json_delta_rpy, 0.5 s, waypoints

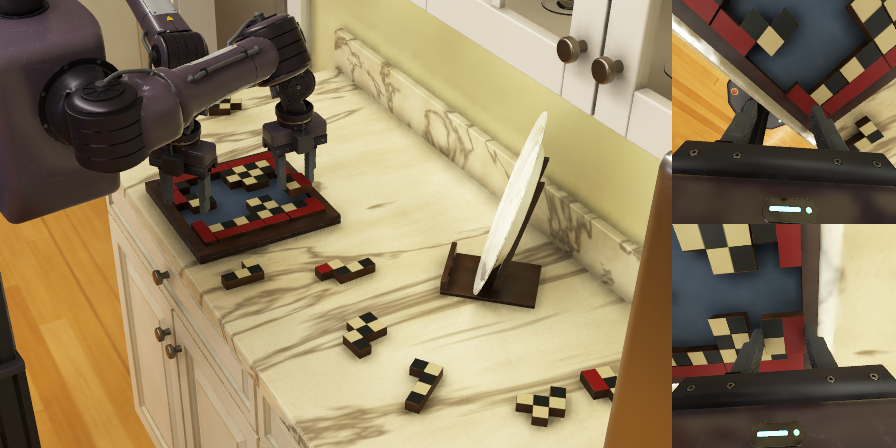R 537 58 61, 0 0 -100, 99 -11 0, 46. L 319 78 79, 0 1 -100, 54 -84 -1, 61. Base. Camera -377 -1386 1096, 48 68 -55, 82 -57 0

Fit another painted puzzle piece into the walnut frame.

{"right": {"position": {"x": 0.2, "y": -2.2, "z": 0.1}, "rotation": {"roll": 0.0, "pitch": 0.0, "yaw": -0.1}, "grip": 0.32}, "left": {"position": {"x": -0.3, "y": -1.3, "z": 0.0}}, "base": {"forward": 0.0, "left": -0.1, "turn_left": 0.0}}
